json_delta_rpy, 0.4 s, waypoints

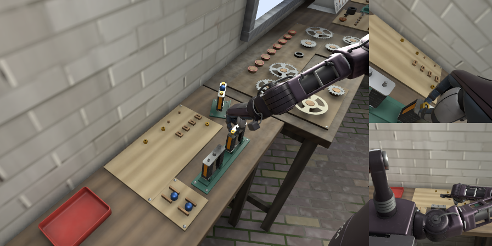R 436 -243 973, 0 0 -100, 99 -15 0, 4, tips 14 28 105, 13 51 107, 5 38 59, -8 35 52, -18 34 47. Base. Camera 223 276 1536, 44 -56 -70, -79 -62 1

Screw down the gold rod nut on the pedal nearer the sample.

{"arm": {"position": {"x": 0.2, "y": 0.2, "z": 0.2}, "grip": 0.08, "thumb": {"thumb_x": -8.4, "thumb_y": -1.1, "thumb_z": -0.4}, "index": {"index_x": 8.0, "index_y": 1.2, "index_z": -0.2}, "middle": {"middle_x": 0.0, "middle_y": -0.1, "middle_z": -0.4}, "ring": {"ring_x": -0.1, "ring_y": 0.0, "ring_z": -0.3}, "little": {"little_x": 0.5, "little_y": 0.0, "little_z": -0.5}}, "base": {"forward": 0.0, "left": -0.1, "turn_left": 0.0}}
